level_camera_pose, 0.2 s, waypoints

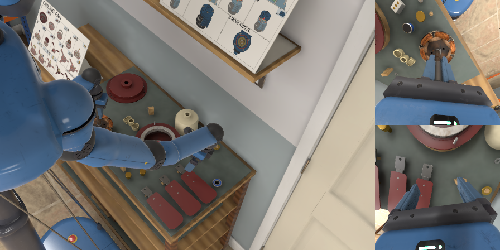R 111 1395 946, -27 96 11, 40 0 92, 94. L -303 1351 1130, 0 100 0, -99 0 14, 17. Base. Camera 2284, 5 78 63, 100 -6 0
R528849486473596511540500592094 L424838533500600500401500514017 B500500500

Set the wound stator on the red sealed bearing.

L424833533500600500401500514000
